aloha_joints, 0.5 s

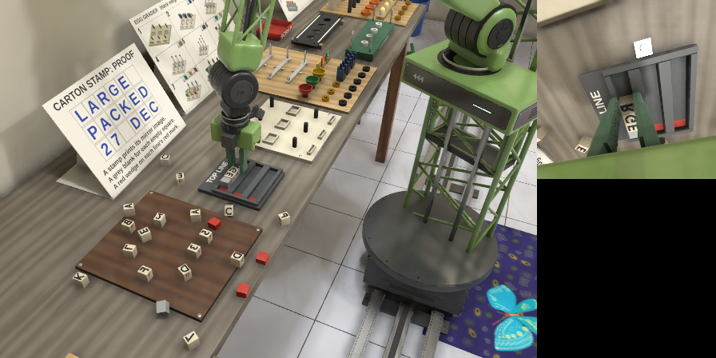R joints 11 48 118 0 14 141, 749 -139 841, 0 0 -100, -46 89 0, 22. Torso joints 708. Base. Camera 1262 670 1611, -46 -61 -64, -80 60 0
[0.199, 0.835, 2.055, 0.005, 0.249, 2.454, 0.21, 0.708, 0.000, 0.000, 0.000]

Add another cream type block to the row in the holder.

[0.198, 0.818, 2.052, 0.005, 0.270, 2.455, 0.29, 0.708, 0.000, 0.000, 0.000]
